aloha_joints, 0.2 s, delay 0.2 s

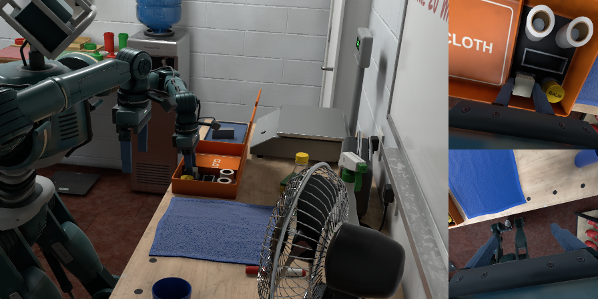R joints 135 55 -107 117 -58 97 -120, 351 -224 1122, 0 0 -100, 0 -100 0, 110. L joints 78 50 -80 121 77 -92 70, 403 180 918, 11 0 -99, 0 -100 0, 39. Torso joints 374. Base. Camera 685 -1337 1612, -11 92 -38, 99 14 4
[1.355, 0.876, -1.405, 2.115, 1.349, -1.604, 1.216, 0.36, 2.362, 0.965, -1.868, 2.048, -1.017, 1.699, -2.090, 1.00, 0.374, 0.000, 0.000, 0.000]

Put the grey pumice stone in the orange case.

[1.393, 0.879, -1.371, 2.120, 1.403, -1.645, 1.209, 0.36, 2.362, 0.966, -1.868, 2.048, -1.016, 1.699, -2.090, 1.00, 0.374, 0.000, 0.000, 0.000]
